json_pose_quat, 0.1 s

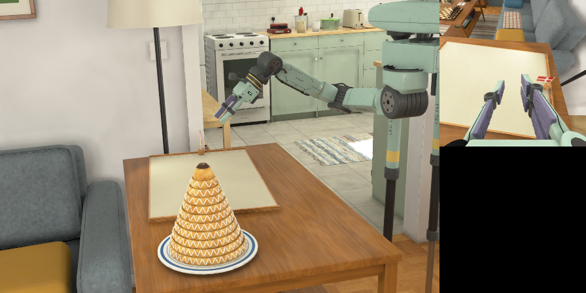R 637 -424 182, 67 -22 -71, -27 -96 3, 32. Base. Camera 1523 1100 614, -47 -83 -29, -86 51 -5
{"arm": {"position": [0.637, -0.424, 0.182], "rotation": [0.068, 0.916, -0.121, 0.377], "gripper": 0.032}, "base": [0.000, 0.000, 0.000]}

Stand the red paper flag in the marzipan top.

{"arm": {"position": [0.616, -0.472, 0.163], "rotation": [0.073, 0.913, -0.144, 0.373]}}
